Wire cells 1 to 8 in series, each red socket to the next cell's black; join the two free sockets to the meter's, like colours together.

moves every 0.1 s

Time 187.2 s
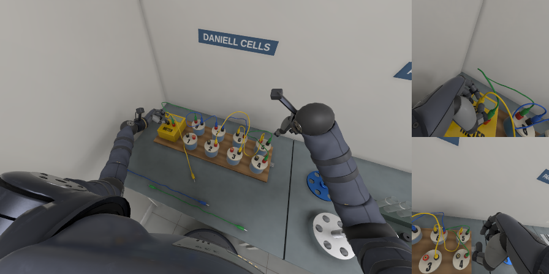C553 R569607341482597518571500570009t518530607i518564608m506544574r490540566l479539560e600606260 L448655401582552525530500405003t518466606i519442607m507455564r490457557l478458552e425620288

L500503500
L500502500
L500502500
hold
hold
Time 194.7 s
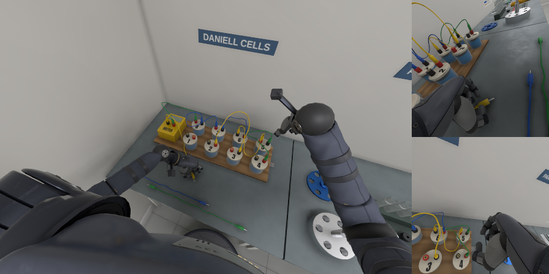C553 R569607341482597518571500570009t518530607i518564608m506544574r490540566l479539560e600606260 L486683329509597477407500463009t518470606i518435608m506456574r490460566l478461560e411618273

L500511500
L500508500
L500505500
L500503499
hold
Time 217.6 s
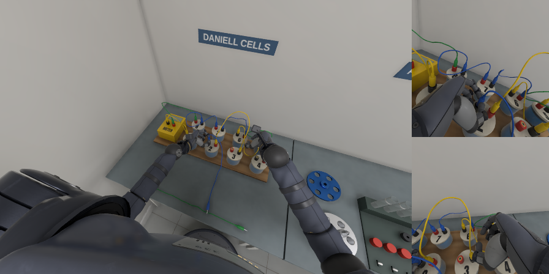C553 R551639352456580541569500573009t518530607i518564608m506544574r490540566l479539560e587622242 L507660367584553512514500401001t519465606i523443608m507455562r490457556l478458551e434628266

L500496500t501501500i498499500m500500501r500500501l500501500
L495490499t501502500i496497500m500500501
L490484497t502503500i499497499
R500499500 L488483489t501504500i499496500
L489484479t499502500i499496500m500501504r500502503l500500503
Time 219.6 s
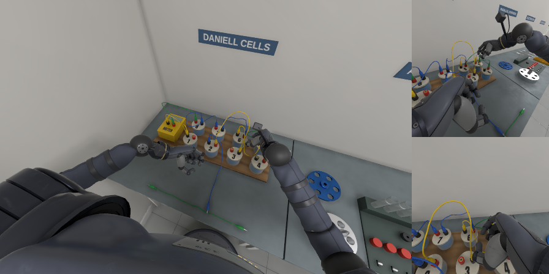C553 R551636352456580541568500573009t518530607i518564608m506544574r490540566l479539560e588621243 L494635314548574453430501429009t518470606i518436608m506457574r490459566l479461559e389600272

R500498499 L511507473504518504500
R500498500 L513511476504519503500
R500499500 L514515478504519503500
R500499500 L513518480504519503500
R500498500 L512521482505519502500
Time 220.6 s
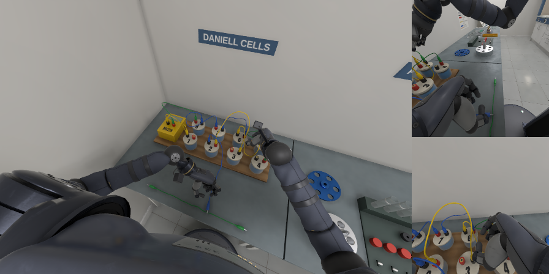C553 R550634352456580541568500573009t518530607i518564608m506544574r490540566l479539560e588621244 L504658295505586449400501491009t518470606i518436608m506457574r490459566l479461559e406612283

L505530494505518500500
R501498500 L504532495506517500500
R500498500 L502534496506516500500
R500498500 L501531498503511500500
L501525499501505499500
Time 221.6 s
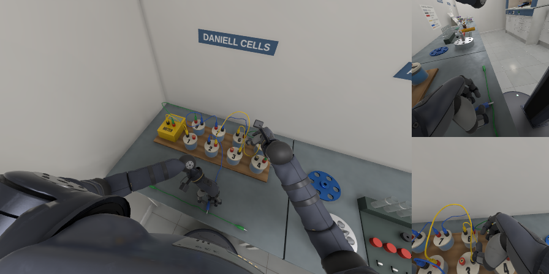C553 R550633352456580541568500573009t518530607i518564608m506544574r490540566l479539560e588621244 L505678293493590457402501518009t518470606i518436608m506457574r490459566l479461559e417618286

L500500500
hold
hold
L499507499
L499515499
L500517499
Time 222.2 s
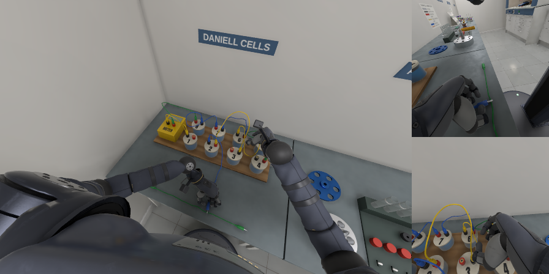C553 R550633352456580541568500573009t518530607i518564608m506544574r490540566l479539560e588621244 L505682293493590457402500518009t518470606i518436608m506457574r490459566l479461559e418618285

L500514500
L500511500
L500508500
L500505500
L500503500
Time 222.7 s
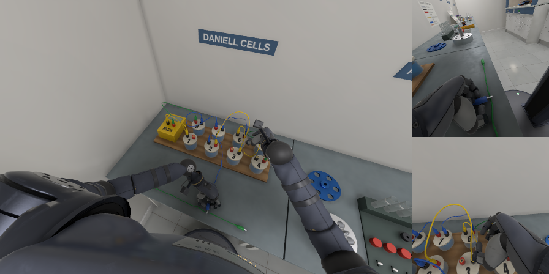C553 R550633352456580541568500573009t518530607i518564608m506544574r490540566l479539560e588621244 L505687293493590457402501518009t518470606i518436608m506457574r490459566l479461559e420619285

hold
L500501500500500501500
Lt499496500i500504500
Li500505500
Li500505500
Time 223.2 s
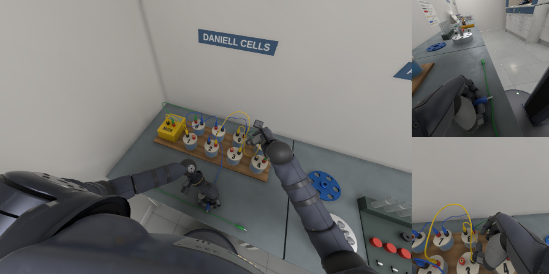C553 R550633352456580541568500573009t518530607i518564608m506544574r490540566l479539560e588621244 L505687293492590457402500518004t518467606i518439608m507457574r490459566l479461559e420619285

Lt500498500i501505500
Lt500498500i501505500
Lt500501499i500501499
Lt500498498i500503498m500500498r500500498l500500498
Lt501494497i501505496m500500497r500500497
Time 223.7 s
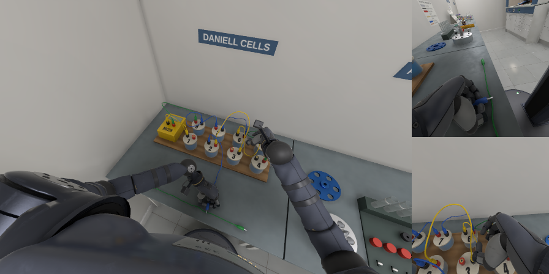C553 R550633352456580541568500573009t518530607i518564608m506544574r490540566l479539560e588621244 L505687293492590457402500518002t518466605i518442607m507457573r490459565l479461558e420619285

Lt501495498i501505498m500500497l501500497
Lt500497499i500504499m500500497r500500497
Lt500498500i500503500m500500497r500500497l500500498
Lm500500497r500500497l500500498
Lt500496499i500504499m500500497r500500497l500500498
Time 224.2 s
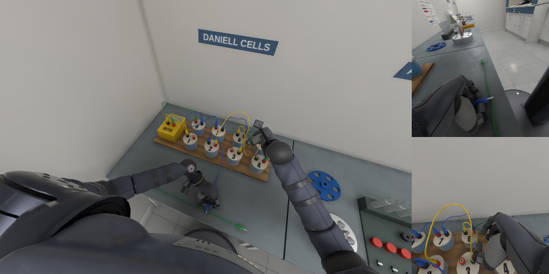C553 R550633352456580541568500573009t518530607i518564608m506544574r490540566l479539560e588621244 L505687293492590457402500518002t518466606i518442608m507457568r490460560l479461555e420619285

L500499500t500495498i501505498m500500497l500499498
R499500498 L499494504t500494497i501506497m500500497r500499498l500499498
R497499496500499500500 L498486509t501495497i501505497m500500497r499499498l500499498
R496498493500496500500 L497477514502499499500t501498499i501502499m500499498
R495497491501493501500 L496472518506499499500r500499499l500499499
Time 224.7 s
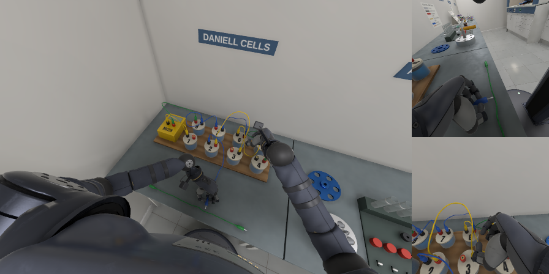C553 R549632350454579540565500576009t518530607i518564608m506544574r490540566l479539560e588621243 L504680297493591459401500517002t518466606i519442608m507456564r490459557l478459552e418618286

R495496491501491501500e516495494 L495470520511498498500m500499500r500499500l500499500e484490502
R496495492501490501500 L495471521516497497500m500500501
R496493493500489501500 L495472520518496497500
R496492493500489501500 L495473521518496497500
R497492494501490501500 L494475523518496498500
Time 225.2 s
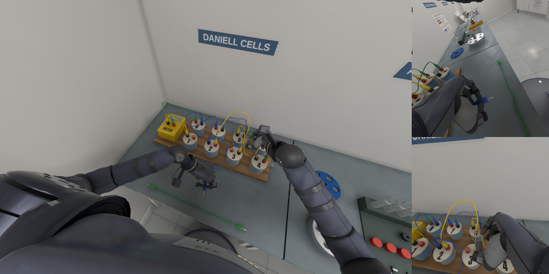C553 R547629346446578531550500587009t518530607i518564608m506544574r490540566l479539560e596618241 L501665310499599488401500511002t518466606i519442608m507456565r490458557l478458552e408612287

R497492495501490502500 L494476524518496498500
R497491495500490502500 L494477525519496498500
R498491496501490501500 L494479525519496499500
R498491496501490501500 L494480527519495499500
R498491496500490501500 L493482528519496499500
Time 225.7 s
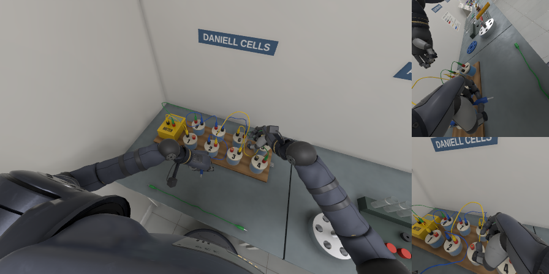C553 R545624343439576522533500594009t518530607i518564608m506544574r490540566l479539560e603613241 L498653325501597523400500503002t518466606i519442608m507456565r490458557l478458552e401607286

R498490496500489501500 L492484529519496499500
R498491496500489501500 L493487530518496500500
R498491496500490502500 L493490531518496500500
R498491496500490502500 L493493532519496500500
R497491496500490501500 L492495533519495501500
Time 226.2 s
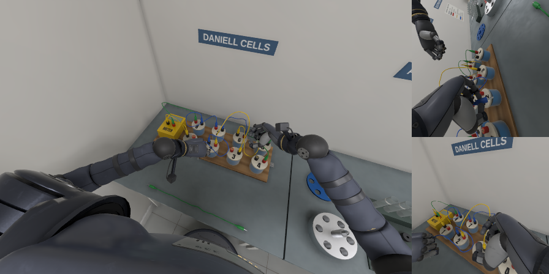C553 R543619340434575509514500599009t518530607i518564608m506544574r490540566l479539560e609608243 L493647343498584554400500495002t518466606i519442608m507456565r490458557l478458552e399606284

R497491495500490501500 L492498533519495501500t500497499i500503498l501501501
R497492495500490501500 L492500533519496501500i500504498l501500500
R496492494500490502500 L492501533519496502500t500496498i500505498m500499499r500499499
R496493494500490502500 L493502533519496502500t501495497i501505497l500499499
R496494493500491501500 L493503534519496502500t501494497i501506497m500499499
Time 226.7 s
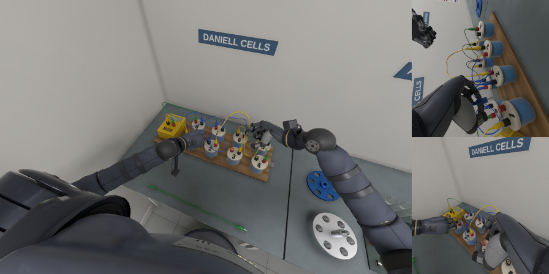C553 R541615337432573497496500600009t518530607i518564608m506544574r490540566l479539560e612604245 L489646362490561579401500488002t518466606i519443607m507455564r490457557l478458552e403612278

R496494492500493501500 L492505535518496502500t501493497m500500499
R495496491500495501500 L491508534516496502500t501494497r500500499
R495498492 L493510526510498502500t501493497i501506497
R496499494 L496511517504499501500
R498499496 L498508509
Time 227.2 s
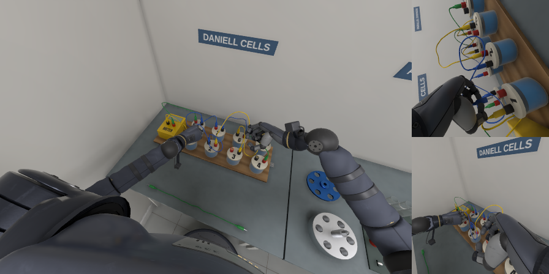C553 R539614333432573493490500600009t518530607i518564608m506544574r490540566l479539560e613603245 L485650377485544588401500483002t518466606i518443607m507455563r490457556l478458551e411618276

L499504504t501496499i501504499
Lt500497499m500500501
R500500500 Lr500500501l500501501
Lm500500502
Lr500500501
hold
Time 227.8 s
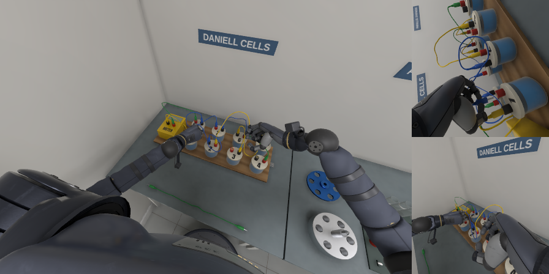C553 R539614332432573493490500600009t518530607i518564608m506544574r490540566l479539560e613603245 L485651377485544588401500483002t518466606i519443608m507455565r490457557l478459552e412618276

hold
R497504491500497497500
R494509483501493494500
R494514482502489491500
R495518485503487488500
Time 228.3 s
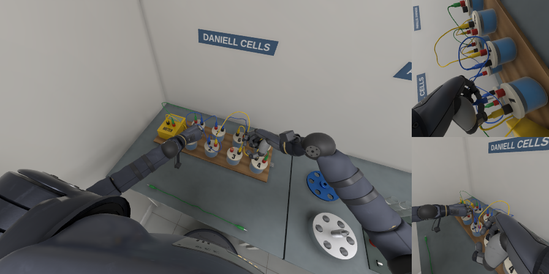C553 R537618326441579487479500598009t518530607i518564608m506544574r490540566l479539560e614603244 L485651377485544588401500483002t518466606i519443608m507455565r490457557l478459552e412618276

R496520489503486487500
R496522491503485487500
R497523492504485488500
R497522492505485488500
R497522493506485489500
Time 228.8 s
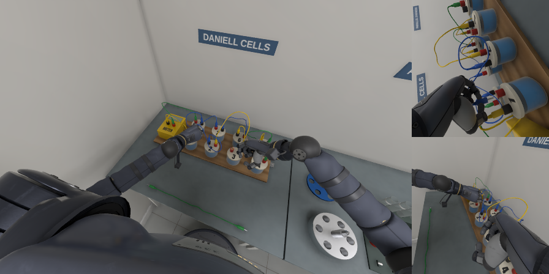C553 R537631321465592481453500588009t518530607i518564608m506544574r490540566l479539560e614602247 L485651377485544588401500483002t518466606i519443608m507455565r490457557l478459552e412618276

R497523494507485489500
R498524494507486489500
R498523494507486489500
R498523493508485490500
R497522492509485491500
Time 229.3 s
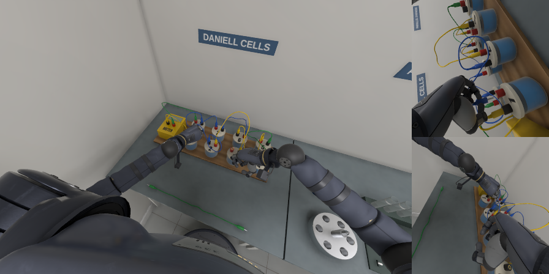C553 R536644318488599488430500572009t518530607i518564608m506544574r490540566l479539560e612603248 L485651377485544588401500483002t518466606i519443608m507455565r490457557l478459552e412618276

R497523491509486491500
R497522490510486491500
R496522488511485492500
R495520486510486493500
R495516484507491496500
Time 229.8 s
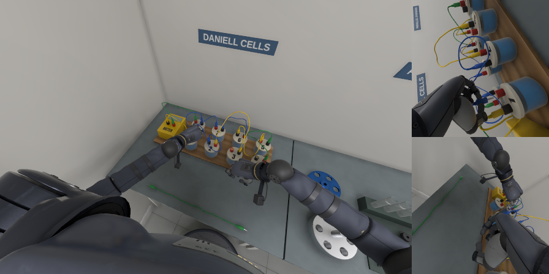C553 R535655312504600506414500552009t518530607i518564608m506544574r490540566l479539560e612605245 L485651377485544588401500483002t518466606i519443608m507455565r490457557l478459552e412618276

R495510484503495498500
R496505488501498499500
R498502494
hold
hold
hold
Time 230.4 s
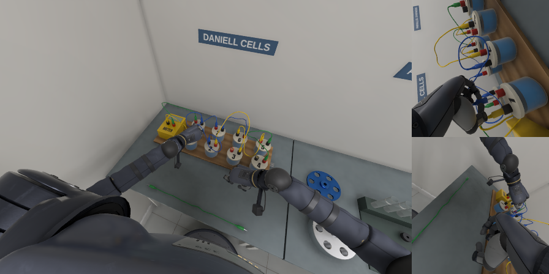C553 R533657308505600508413500549009t518530607i518564608m506544574r490540566l479539560e612606242 L485651377485544588401500483002t518466606i519443608m507455565r490457557l478459552e412618276

L502502500501500498500t501495498
L503503500502500496500i500505497m500500499
L502504500m500500498r500500499l501499499
R500500500 L501503501
L500504501t501495498
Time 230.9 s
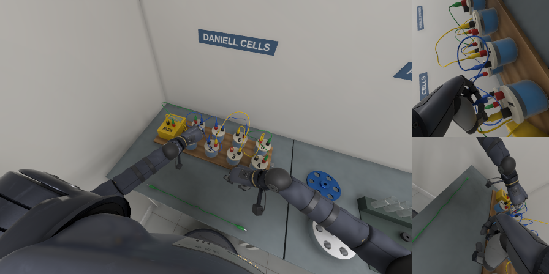C553 R533657308505600507413500549009t518530607i518564608m506544574r490540566l479539560e612606242 L486652378486543589402504483002t518466606i518443608m507455563r490457557l479458551e414620274

L500503500
L500503499
L500503499
L500503500
hold
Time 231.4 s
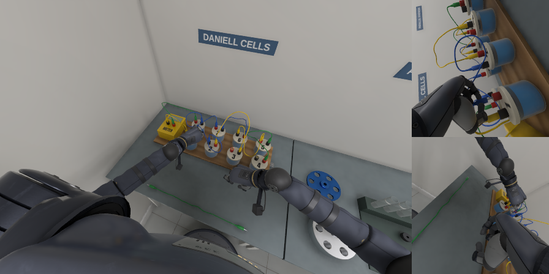C553 R533657308505600507413500549009t518530607i518564608m506544574r490540566l479539560e612606242 L486654378486543589402504483002t518466606i518443608m507455563r490458556l479458551e415620274

L500501500
hold
hold
hold
hold
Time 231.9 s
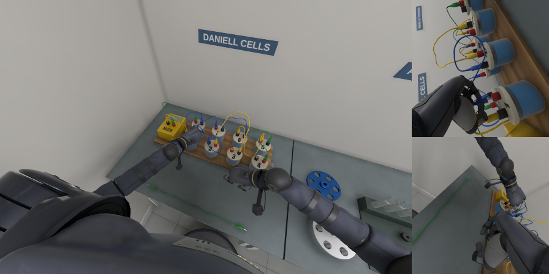C553 R533657308505600507413500549009t518530607i518564608m506544574r490540566l479539560e612606242 L486654378486543589402504483002t518466606i518443608m507455563r490458556l479458551e415620274

L500501500t501492496i501507496
Lt502490495i502509495
L499503500
L499505499t502490495r499499499
L499507499t502488495i502510495
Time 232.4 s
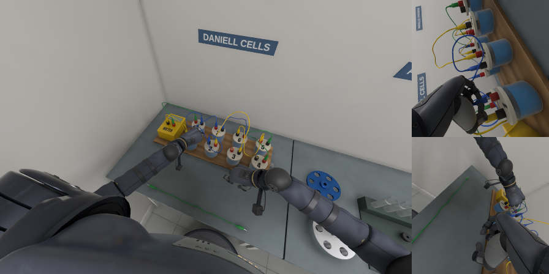C553 R533657308505600507413500549009t518530607i518564608m506544574r490540566l479539560e612606242 L485656377486543589402504483001t518465606i519443608m507455563r490457556l479458551e415621273

L499509500t501487493i502512493
L498510500t501485492i502515491
L497512500t502483490i502517489
L497513500t503481489i504518488
L497513501t503480487i504520486
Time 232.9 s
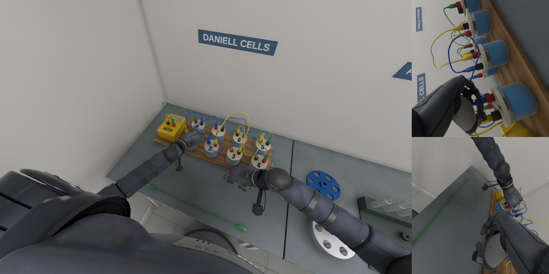C552 R533657309505600508413500549009t518530607i518564608m506544574r490540566l479539560e612606242 L485658378487543590401505483001t516465606i518443608m507455563r490457556l478458551e417622273

L497513501499500500500
Lt505480488
L498509501
L499506501
L499504501
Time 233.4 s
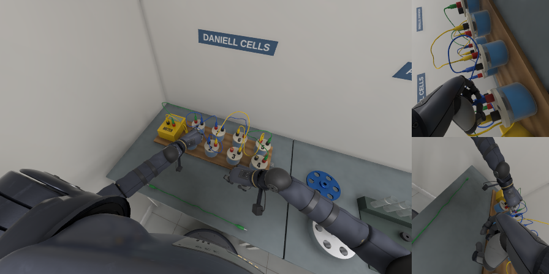C553 R533657309505600508413500549009t518530607i518564608m506544574r490540566l479539560e612606242 L485658378487543589401505484000t515464605i519443608m507455563r490457556l478458551e417621273

L500502501
hold
L500502501
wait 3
L500500501t504484491i503517489m500500499l500500499
L500497501t503489494i502512493
L500497501t501496498i501504498m500499500l500500501
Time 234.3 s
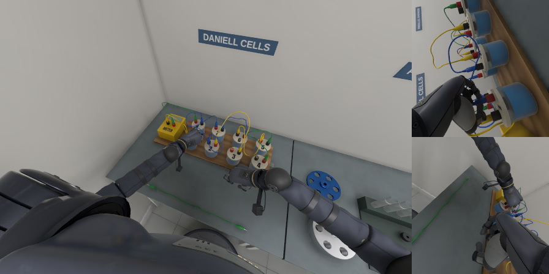C553 R533657308505600507413500549009t518530607i518564608m506544574r490540566l479539560e612606242 L485658377487544589401504483001t516465606i519443608m507455562r490457556l478458551e416621273

L500496500t499501500i500499500m500500501l500500501
L501491495500500502500t499502500i500498500
R500499500 L501485488500500504500t499503500i499497500
R502492500500502501500 L498485481500500504500t499504500i499496500
R504484501500506501500 L495486476t501503500i499495500m500501505r500502504l500500501
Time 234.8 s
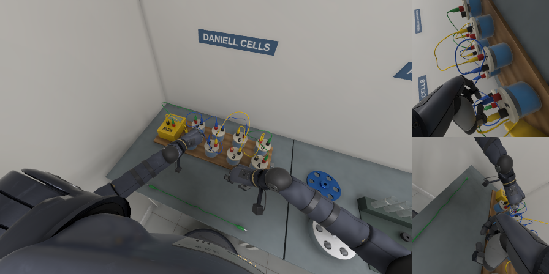C553 R534656308504600507414500550009t518530607i518564608m506544574r490540566l479539560e613605241 L485653373485543589401500483006t515469606i518439608m507455563r489457556l478458551e413620271

R508478502500512500500 L492485471m500502507r500501503l501503503
R510475503499517501500 L491482467499500500500t502500500m500501507r500502506l502504505
R512474504499519501500 L491480467497498499500m500500506r500501504l501502505e485493476
R513476505499518501500 L492480470494496499500r500500504e489494481
R511481504499515501500 L494482477489493498500r500500502l500499503
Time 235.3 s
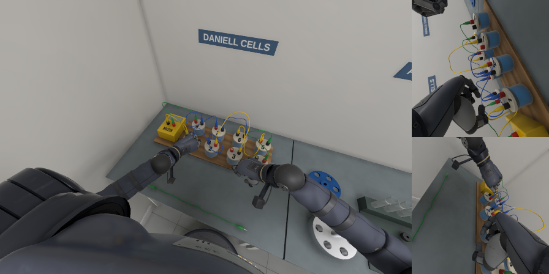C553 R539643310504600505432499573009t518530607i518564608m506544574r490540566l479539560e614605239 L481643356483547587402500481009t517470606i518436608m507457573r490459563l478461557e405616260

R510485504499512501500e503497501 L496484483485492497500r500500502l500500502
R509487504499511500500 L498484486484491496500r500500502
R508487504499511500500 L500482488484490495500r500500502
R507486503499510501500 L502480494483490494500r500501501
R509486503500510501500 L505480500483491494500
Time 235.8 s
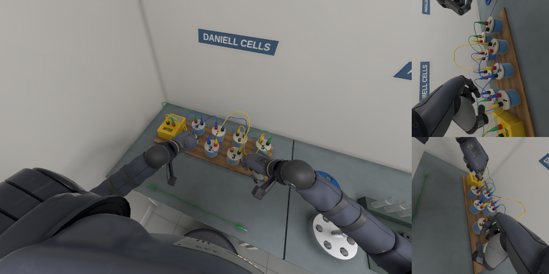C553 R544635312503600502449500586009t518530607i518564608m506544574r490540566l479539560e615604240 L480634348476571566406501465009t517470606i518436608m507457574r490459566l478461559e406617264

R509487503500511501500 L507483508484491494500
R509488504499511501500 L509486513484490493500
R509488504499510500500 L510488517485490493500
R510488504500510500500 L510490518485491492500
R510488503500511501500 L510491519485491491500
